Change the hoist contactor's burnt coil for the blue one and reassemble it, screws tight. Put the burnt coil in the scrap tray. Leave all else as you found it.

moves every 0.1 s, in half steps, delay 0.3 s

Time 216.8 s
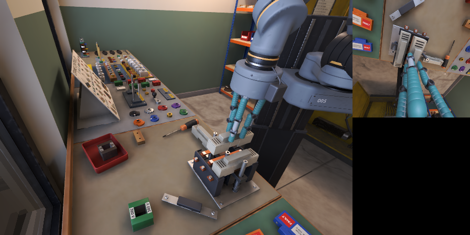C533 R546574349497600505400497508031e583453352

R500538498e478524488
R500536498e477522490
R500532500e477518494
R500524500e483514495
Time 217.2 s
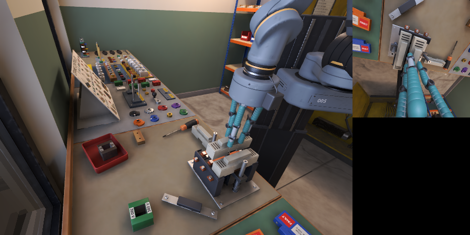C533 R546580349497600505400497508031e579455351

R500518500
R503510494
R505504493498500500500
R502502498492500497500
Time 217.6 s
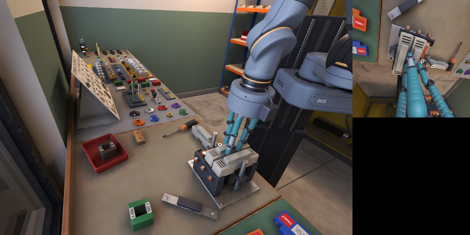C533 R546587348497600505400497508031e574460350

R499504504485500493500
R499504504
R500504500
hold
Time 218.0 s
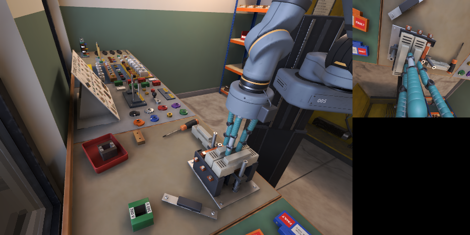C533 R546588349498600502400498508031e572461350

hold
R500504500498500498511
hold
hold
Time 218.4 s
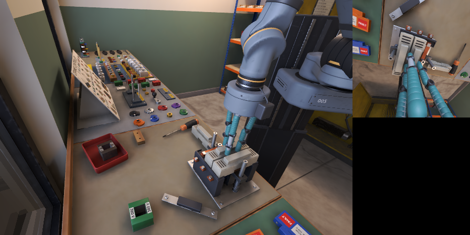C533 R546588349499600500400499508031e570460353

R502500498
R502496500
R502478500
R500460502500504500500
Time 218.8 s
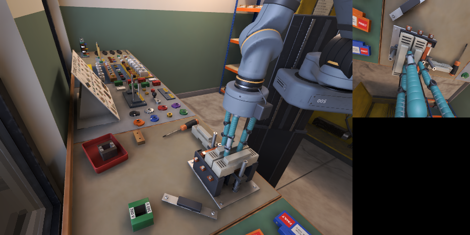C533 R545588349500600499400500508042e569460353

R495454515500518500500
R492460535500534500500
R487480555500554500500
R484502568500570498500
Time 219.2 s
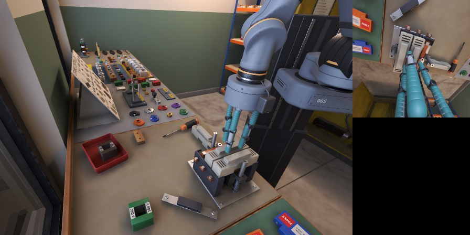C533 R546583349500600499401500511042e573458354

R483516578500578498500
R482520580500582500500
R482520582500584500500
R482520582502584500500
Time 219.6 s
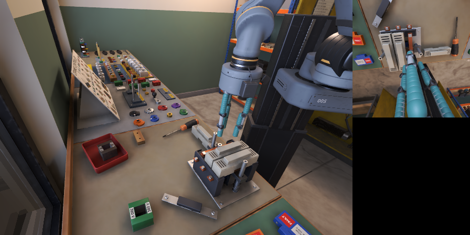C533 R543580361500600499414501551042e575455360

R482524580502580498500
R483526574502576500500
R485532564502566500500
R490540549502552500500
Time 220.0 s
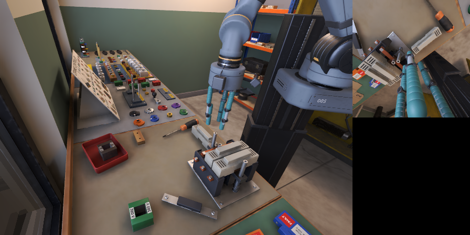C533 R539584379500600499461501592042e568458371

R495552532502532500500
R498558514502516500500
R499552504
R498538500500500502500
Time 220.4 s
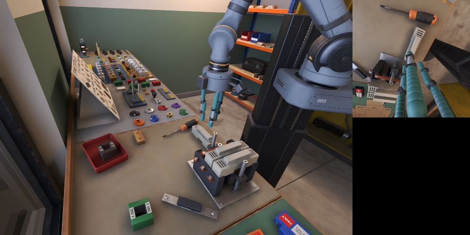C533 R536592391500600500504500600042e560464381

R500520500
hold
hold
hold
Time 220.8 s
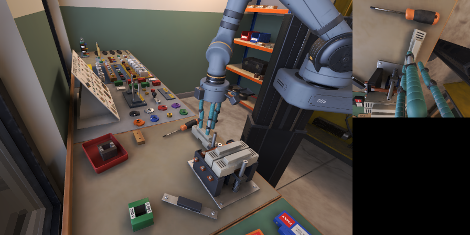C533 R536602392500600500508500600042e553472385

R498518502
R497536504
R498536502
R498526500
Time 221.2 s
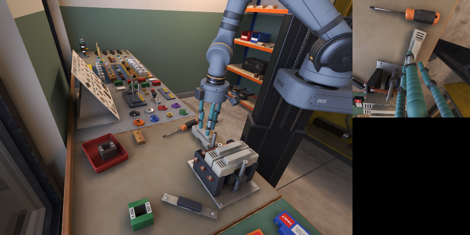C533 R536603392500600500508500600042e553472385

R500514500
hold
hold
hold
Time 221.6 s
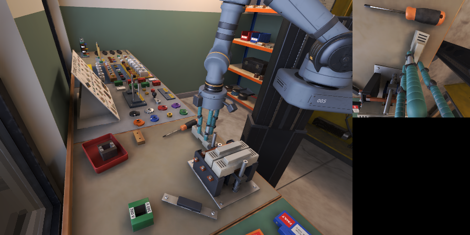C533 R536610393500600500508500600042e549478387

R500500500500500500472
hold
hold
hold
hold
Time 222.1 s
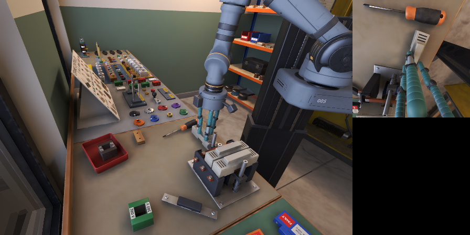C533 R536610393500600500508500600042e549479387

hold
hold
hold
R500478500
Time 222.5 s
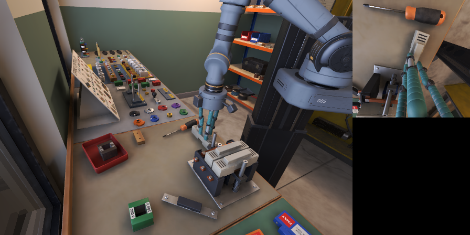C533 R536610393500600500508500600031e549479387

R500454498500498500500
R503430492502490500500
R507418485502478498500
R509420469502458498500
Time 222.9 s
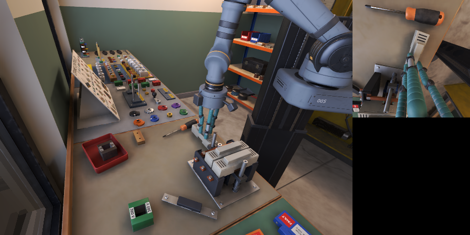C533 R536607393500600500508500600031e550477387

R512428455502440500500
R516434444504426501500
R519438438504418499500
R519440436505416497500
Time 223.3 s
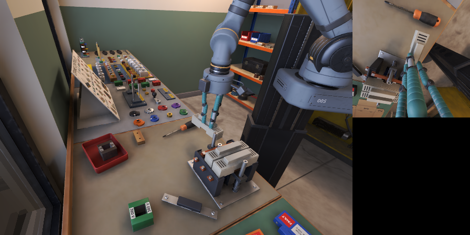C533 R537590388499600501485499599031e560465380

R517440436505416497500
R517440438504416499500
R516444440505418497500
R516458444505428497500
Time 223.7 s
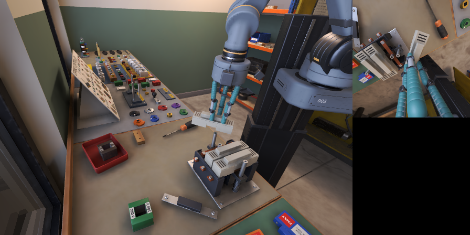C533 R541577375498600504432496573031e573455368

R512476453503440496500
R507506469500458498500
R503532482500476498500
R501542492500490500500
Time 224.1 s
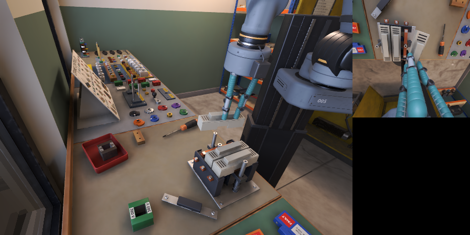C533 R544566363497600506403495524031e587450360

R499536496
R500520500
hold
hold
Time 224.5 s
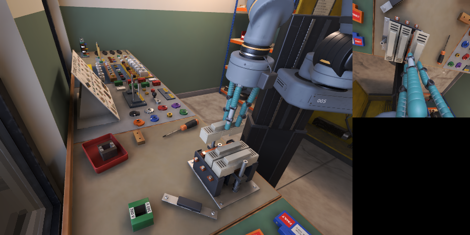C533 R545573359497600506400496508031e584452358

hold
R500512500e495510493
R500526500e486518489
R502536498500500500500e477520492
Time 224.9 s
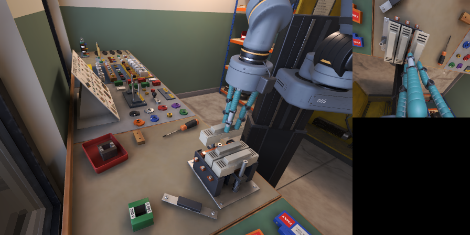C533 R545574359497600506400496508031e582452358

R500538498
R500536500
R500532500
R502524500
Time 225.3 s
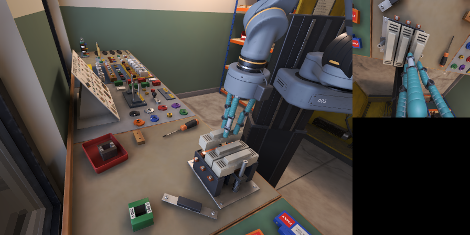C533 R545580359497600506400496508031e578455357

R502516498
R503510494
R503506492498500500500
R502504498492500497500
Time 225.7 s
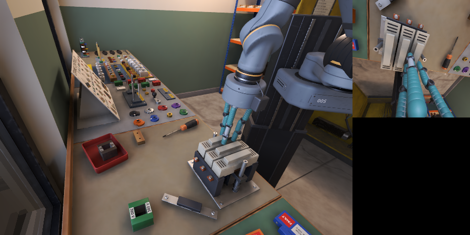C533 R545587359497600506400496508031e573459356

R499504504485500493500e479500531
R499504504
hold
R502502498502500500500
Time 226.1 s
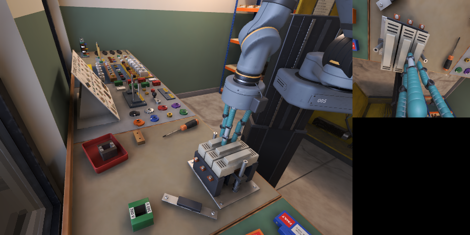C533 R545588359498600503400498508031e571460356

hold
hold
R502504498498500498511
hold
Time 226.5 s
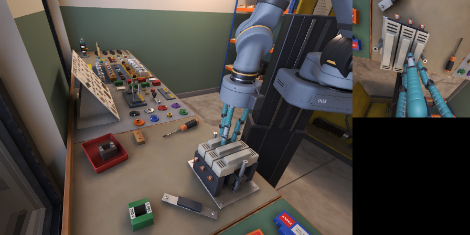C533 R545588360499600500400499508031e569460359

hold
hold
R500496500
R500478500
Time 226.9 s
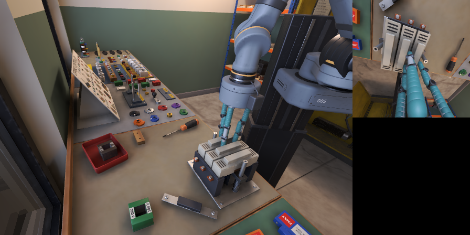C533 R545588359500600499400500508042e569460360

R496458497
R485454481500496500500
R470464460500492500503
R452488437500488500500
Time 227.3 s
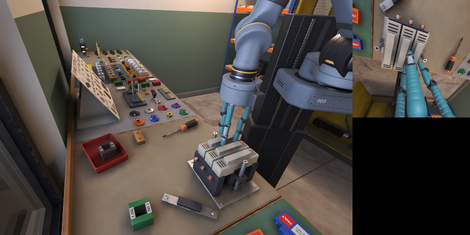C533 R545585359500600499400500508042e570459360

R442506423500484500503
R437518416500484500500
R435520416500484502500
R437520416500484502500
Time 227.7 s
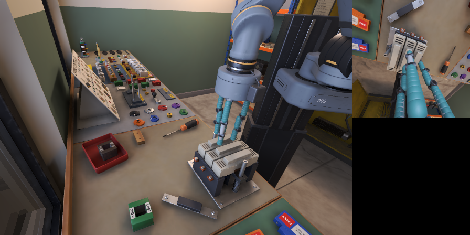C533 R538580350500600499400500501046e573457355

R440522421500484502500
R449532432498486502500
R460544449498488502500
R473554467
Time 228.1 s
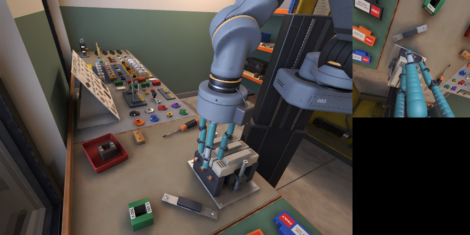C533 R525583332501600501401501489046e563465345

R485562481498496502500
R493570493
R496572497
R498560500
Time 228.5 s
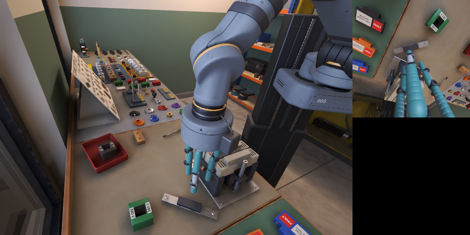C533 R517593322501600501402501482046e555475338

R500542500
R500522500
hold
R500500502
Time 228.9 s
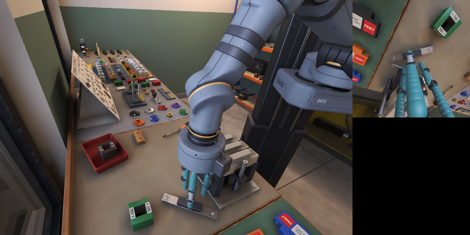C533 R516607321501600500402501482046e549485335

hold
R500504500
R500520502
R499538506
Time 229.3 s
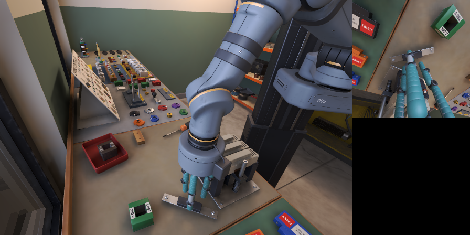C533 R516609322500600500402500482046e548487335

R499542506
R500532502
R502518500
hold
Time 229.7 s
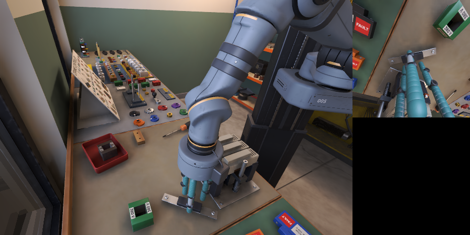C533 R516614322500600500402500482046e547490335

hold
hold
R500500500500500500476
hold
hold
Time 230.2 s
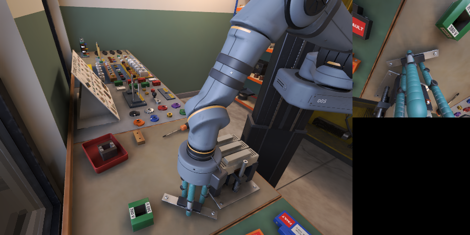C533 R517618322500600500402500482047e545493334

hold
hold
hold
hold
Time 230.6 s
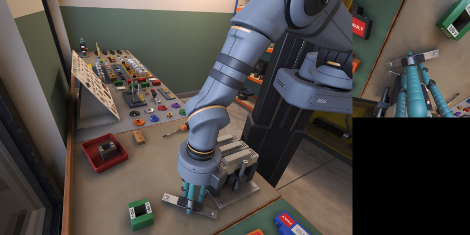C533 R516618322500600500402500482037e545493334

hold
R500480500
R500456500
R500428500
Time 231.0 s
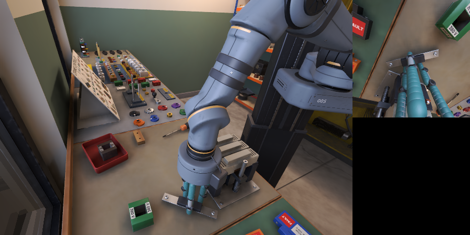C533 R516618322500600500402500482036e545493334

R502412500500502500500
R509410508500506500500
R516418515500512500500
R528428527500522498500
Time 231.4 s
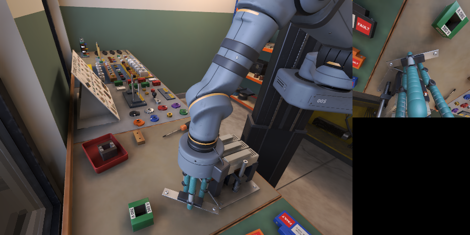C533 R516609322500600500402500482036e548487335

R542438538502530498500
R553450547502540498500
R562456555500546498500
R565460560500548498500
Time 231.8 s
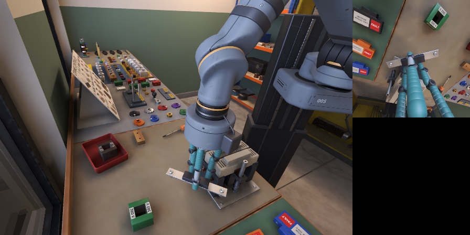C533 R520591325499600499400499491036e557473340

R565460560500548498500
R567462558502550498500
R564464555502548498500
R550476543502536498500
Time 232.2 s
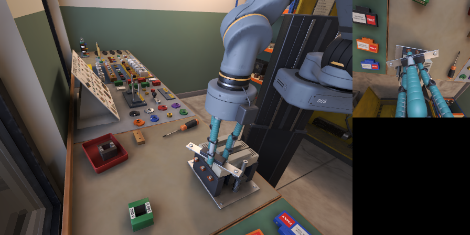C533 R532581337499600499403499523036e569462347

R532488530502524498500
R512496514502512498500
hold
R500500500500500498500
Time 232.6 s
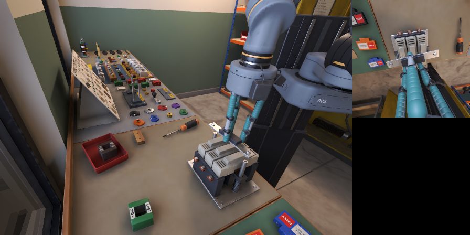C533 R545574348499600500415500553036e582454353

hold
hold
R500516502
R502532502500500502500e483516495
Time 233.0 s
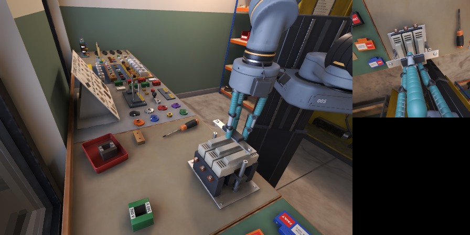C533 R547574349501600501418500557036e583454354

R502540502e479520494
R502536502e478518496
R502520502
hold
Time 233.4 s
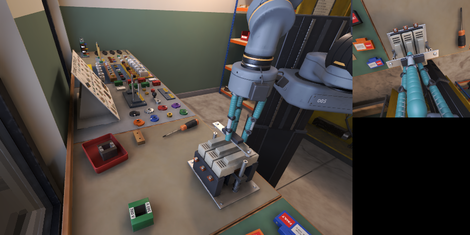C533 R547577350501600500418500557036e581456353

hold
hold
R500500500
hold
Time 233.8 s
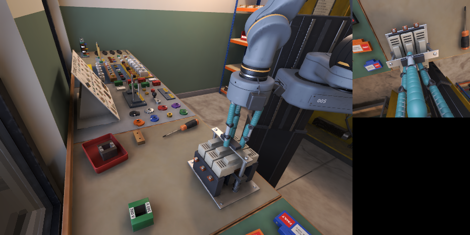C533 R547582350500600500418500557036e578458353

hold
R500502500
R498506500500498498500
R498506500
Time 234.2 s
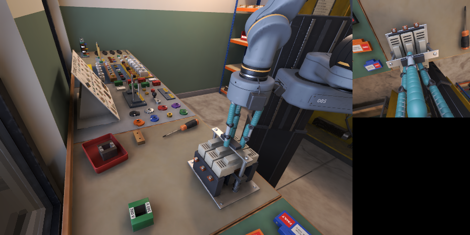C533 R547582350500600500418500557036e578458353

R498504500
R500502498
hold
R500500498
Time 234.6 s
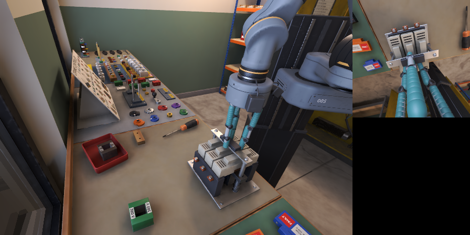C533 R547583350501600501417500556036e576459353

R498500500
R496500499
R498500502
R497500504
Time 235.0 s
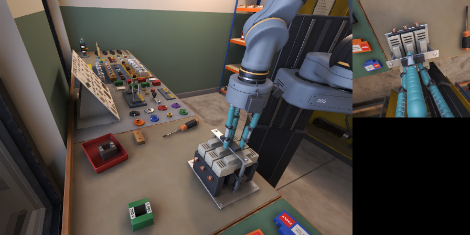C533 R547584350501600501418500557036e576459352

R499500504
R502500502
hold
R502500498
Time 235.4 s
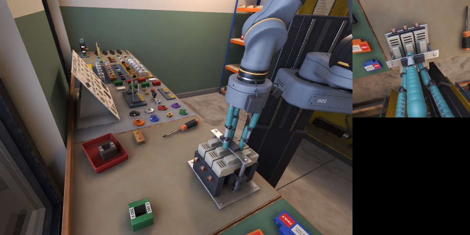C533 R547584350501600501417500556036e576459353

hold
R503500496
R501500496
R498498500
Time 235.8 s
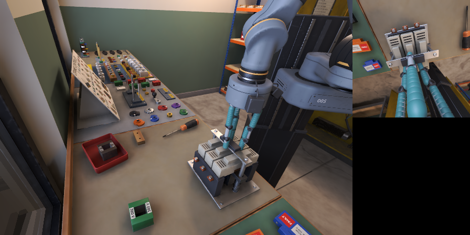C533 R547584350501600501417500556036e576459353

hold
hold
R500500502
hold
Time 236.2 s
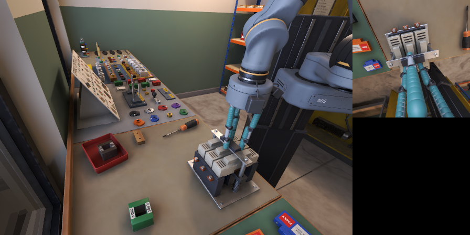C533 R547584350501600501417500556036e576459352

hold
R502498498
R503498494
R499498496
R496500497498500500500
R494500501
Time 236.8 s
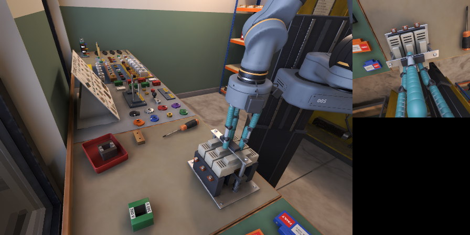C533 R547584350501600501417500556036e576459353

R495500503
R497498504
R499498506
R503498505
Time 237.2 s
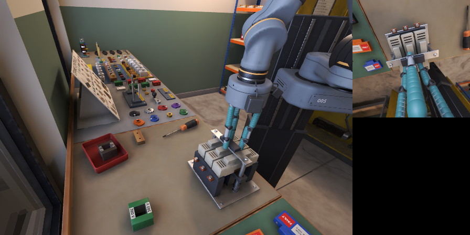C533 R547584350501600500418501557036e576459353

R504500503
R504500501
R505500497
R503500494
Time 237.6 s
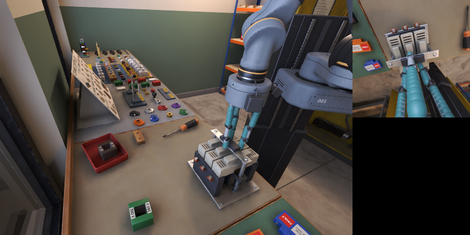C533 R547584350501600500418501557036e576459353

R501498494
R497498495500500500500
R496498497
R498500500
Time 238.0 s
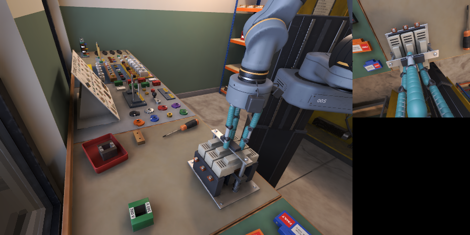C533 R547584350501600500418500557036e576459353

R500500502
hold
hold
R502498498
